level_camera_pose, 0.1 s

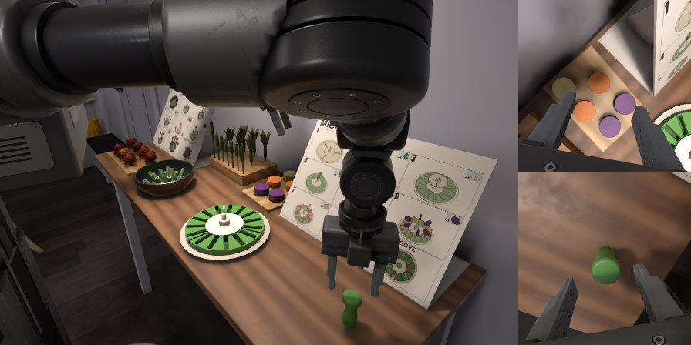R 146 405 399, 0 100 0, 97 0 -25, 60. L 64 276 886, 32 94 -12, -35 0 -94, 59. Base. Camera 497, -2 43 90, 100 4 0
R536601350500600500597500475060 L516569471532594488465500406059 B500500500

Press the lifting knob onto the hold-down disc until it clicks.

R536602350500600500597500474060
